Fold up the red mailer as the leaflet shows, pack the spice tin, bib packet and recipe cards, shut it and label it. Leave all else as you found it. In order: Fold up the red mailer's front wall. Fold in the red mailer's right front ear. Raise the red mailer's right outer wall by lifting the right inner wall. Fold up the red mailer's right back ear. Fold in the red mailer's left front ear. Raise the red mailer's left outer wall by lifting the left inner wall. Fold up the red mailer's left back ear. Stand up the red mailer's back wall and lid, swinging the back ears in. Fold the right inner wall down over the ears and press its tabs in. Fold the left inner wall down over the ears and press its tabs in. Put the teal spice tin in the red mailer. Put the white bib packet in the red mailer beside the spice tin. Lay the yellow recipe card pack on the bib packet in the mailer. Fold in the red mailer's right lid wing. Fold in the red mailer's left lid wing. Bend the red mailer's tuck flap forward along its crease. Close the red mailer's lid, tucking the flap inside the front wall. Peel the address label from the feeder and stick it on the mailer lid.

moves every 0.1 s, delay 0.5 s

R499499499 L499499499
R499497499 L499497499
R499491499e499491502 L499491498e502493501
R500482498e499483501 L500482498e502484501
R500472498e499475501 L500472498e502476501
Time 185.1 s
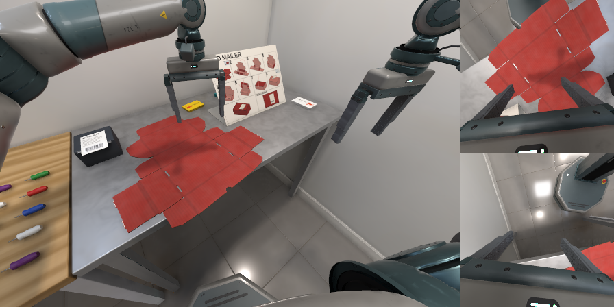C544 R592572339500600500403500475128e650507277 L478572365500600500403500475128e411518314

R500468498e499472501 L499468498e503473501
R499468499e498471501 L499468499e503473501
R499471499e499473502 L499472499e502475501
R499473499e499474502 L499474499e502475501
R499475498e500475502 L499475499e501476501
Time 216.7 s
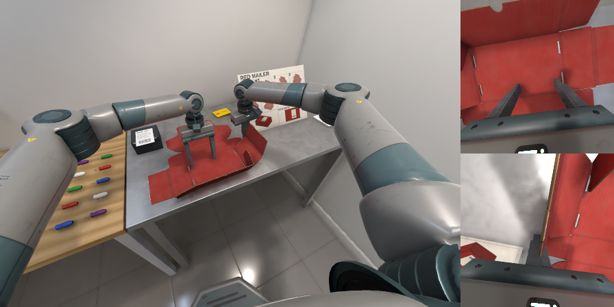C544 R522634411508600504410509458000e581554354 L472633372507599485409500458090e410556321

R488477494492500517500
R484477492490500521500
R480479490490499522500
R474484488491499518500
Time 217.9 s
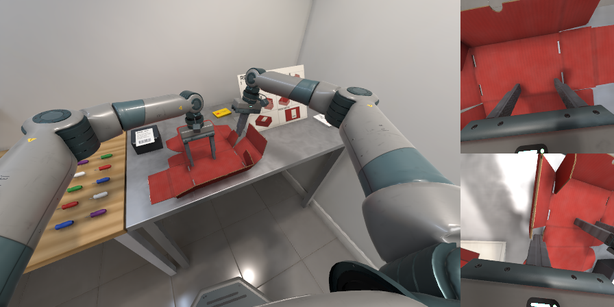C544 R509622404474596488413471459000e587556352 L472633372507599485409500459090e410556321

R485521492
R490518495
R494513497
R497507499
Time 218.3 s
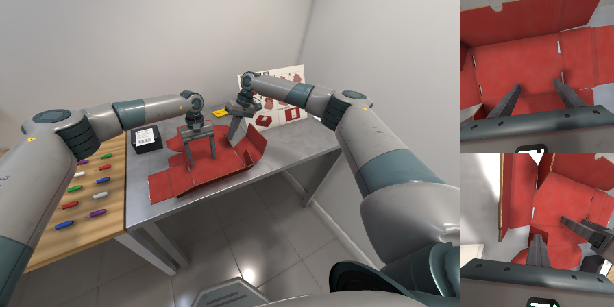C544 R499624400463591483417459461000e585562353 L472633372507599485409500458090e410556321

R499502499 L500508498
R504490500502500496500e498488502 L500492498
R510478499503500493510e501478502 L499474496500499500460
R513474493503500490500e500473503 L493463484506499502460
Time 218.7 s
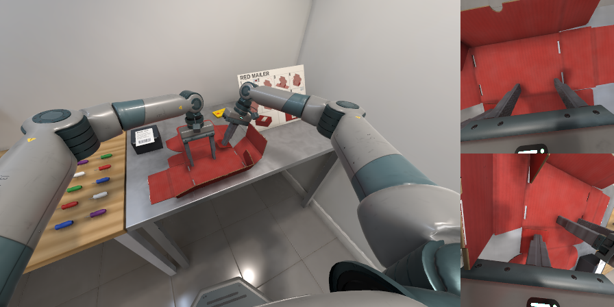C544 R494630397458588480420453462000e584567352 L472633372507599485409500458090e410556321

R513479484502500488509 L486460469512499505460
R510487478501500487500 L479465456514500506476
R506491477500499485523 L475468450510500504471
R502496478500499485500 L473470448505500502500
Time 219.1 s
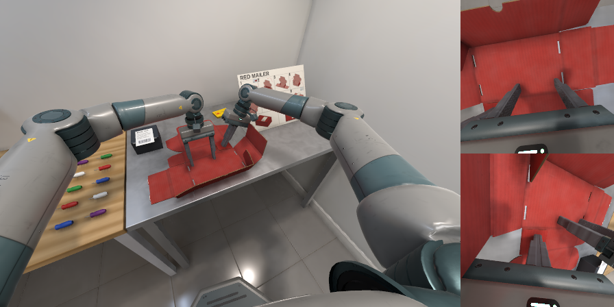C545 R494630397460589481419455462003e585564352 L472632371507599484409500458091e409554320

R497500480500499484525 L472471446502499501486
R492504482501499484500 L474472444
R488506484501498484523 L478474441e467481473
R486509485501498485500 L490481438e476485479
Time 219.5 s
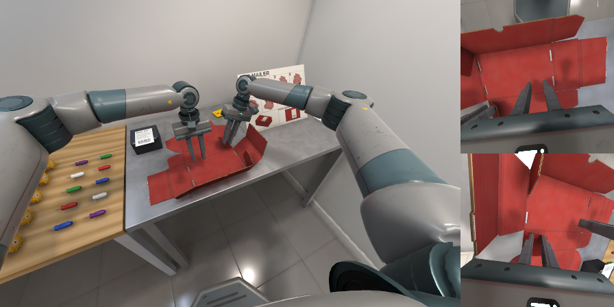C544 R499623392472595483414468461034e585557352 L468619362502600498409501458016e395543313

R486510487501498486500 L504490437e488488488
R489515490501499489500 L516507443500501499500e498500498
R494520493 L522525453503501498500e503511505
R498524497 L522543469507501497500
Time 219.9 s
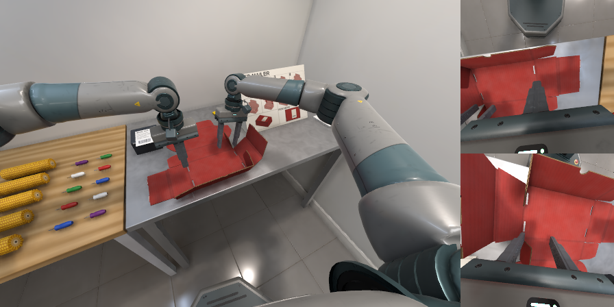C545 R498624386491598483410485460082e576553354 L459609343500600502410501457000e381536303

R500525498 L520554485510500496500
R499519499 L515545495509500496500
R500513498 L508526498
hold
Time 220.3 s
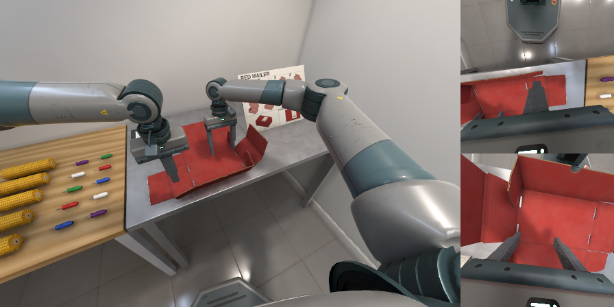C544 R493628382507599484409499458090e565553356 L460608323501600503410502457000e378533301

L500502501
hold
L500500501
hold
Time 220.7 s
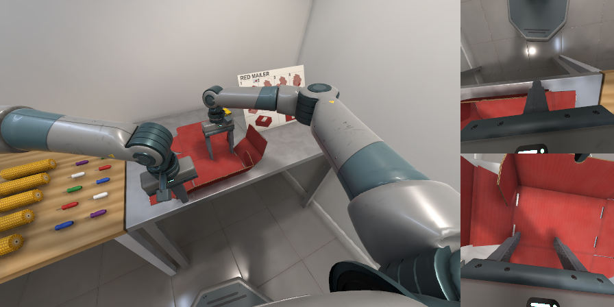C544 R493633382507599485409500458090e564556356 L466624318505599513410510458000e379545305

L500500501
L500501502
L500501502
hold
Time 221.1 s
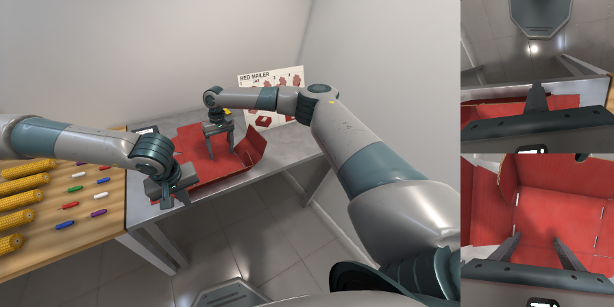C544 R493633383507599485409500458090e564556356 L466625319505599514410511458000e379545305

hold
hold
L495500501
L490500503500501500500
L484500509
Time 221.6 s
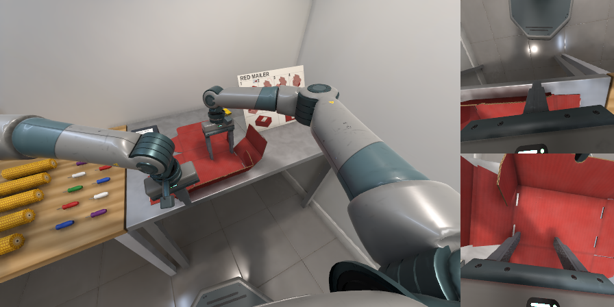C544 R493633383507599485409500458090e564556356 L466625319505599514410511458000e379545305

L482499516
L483499526
L486500536e494500495
L491501546e501498501
L497503553
